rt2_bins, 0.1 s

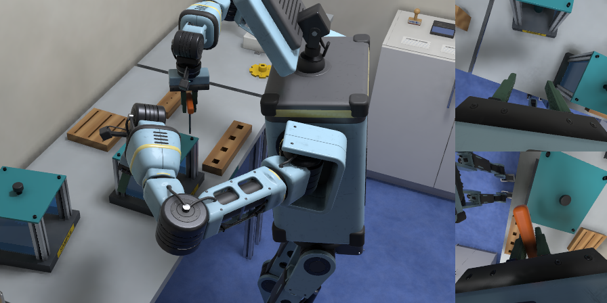R 350 -96 290, 0 -1 -100, 95 32 0, 17. L 429 239 283, 31 -1 -95, -5 -100 0, 60. Base. Camera -10 1374 1325, 13 -77 -62, -98 -19 3

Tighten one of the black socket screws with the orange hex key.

0 129 128 128 128 128 162 255 128 128 128 128 128 128 115 128 128 128
